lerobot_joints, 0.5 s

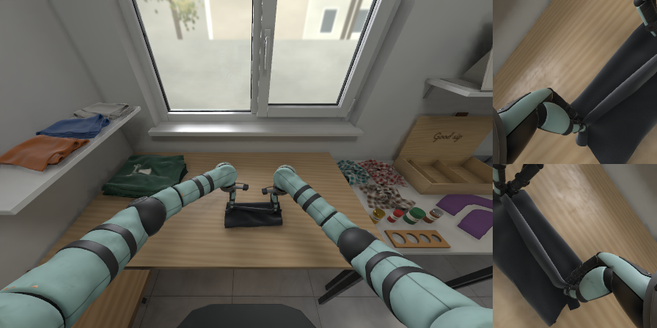R joints 44 16 -32 63 63 -102 58, 509 -127 902, -47 -3 -88, 88 7 -47, 0, tips 13 31 105, 19 44 105, 3 43 103. L joints 61 15 -61 49 80 -84 66, 526 64 902, -47 1 -88, -88 3 47, 0, tips 12 -31 106, 14 -43 105, 4 -41 104. Torso joints 391. Base. Head 0 40. Camera 87 -1 1532, 75 0 -66, 0 -100 0
{"right_j1.pos": 43.6, "right_j2.pos": 15.7, "right_j3.pos": -31.7, "right_j4.pos": 63.5, "right_j5.pos": 62.9, "right_j6.pos": -101.5, "right_j7.pos": 58.5, "right_grip.pos": 0, "right_thumb_x.pos": 13.0, "right_thumb_y.pos": 31.5, "right_thumb_z.pos": 104.6, "right_index_x.pos": 19.4, "right_index_y.pos": 43.6, "right_index_z.pos": 105.5, "right_middle_x.pos": 3.4, "right_middle_y.pos": 43.2, "right_middle_z.pos": 103.2, "left_j1.pos": 60.5, "left_j2.pos": 15.2, "left_j3.pos": -61.3, "left_j4.pos": 48.9, "left_j5.pos": 79.7, "left_j6.pos": -84.2, "left_j7.pos": 65.8, "left_grip.pos": 0, "left_thumb_x.pos": 12.0, "left_thumb_y.pos": -31.2, "left_thumb_z.pos": 105.9, "left_index_x.pos": 14.2, "left_index_y.pos": -42.6, "left_index_z.pos": 105.3, "left_middle_x.pos": 3.9, "left_middle_y.pos": -40.9, "left_middle_z.pos": 103.7, "t1.pos": 391.1, "forward.pos": 0.0, "left.pos": 0.0, "turn_left.pos": 0.0, "pan.pos": 0.0, "tilt.pos": 40.1}

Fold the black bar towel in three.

{"right_j1.pos": 43.9, "right_j2.pos": 15.6, "right_j3.pos": -31.8, "right_j4.pos": 62.5, "right_j5.pos": 62.5, "right_j6.pos": -101.1, "right_j7.pos": 58.0, "right_grip.pos": 0, "right_thumb_x.pos": 14.9, "right_thumb_y.pos": 49.9, "right_thumb_z.pos": 97.2, "right_index_x.pos": 16.8, "right_index_y.pos": 31.6, "right_index_z.pos": 100.3, "right_middle_x.pos": 3.6, "right_middle_y.pos": 41.5, "right_middle_z.pos": 102.9, "left_j1.pos": 61.6, "left_j2.pos": 13.4, "left_j3.pos": -60.8, "left_j4.pos": 44.1, "left_j5.pos": 79.7, "left_j6.pos": -82.7, "left_j7.pos": 62.5, "left_grip.pos": 0, "left_thumb_x.pos": 14.7, "left_thumb_y.pos": -54.2, "left_thumb_z.pos": 96.7, "left_index_x.pos": 16.5, "left_index_y.pos": -29.2, "left_index_z.pos": 100.2, "left_middle_x.pos": 4.1, "left_middle_y.pos": -38.7, "left_middle_z.pos": 102.3, "t1.pos": 391.1, "forward.pos": 0.0, "left.pos": 0.0, "turn_left.pos": 0.0, "pan.pos": 0.0, "tilt.pos": 40.1}
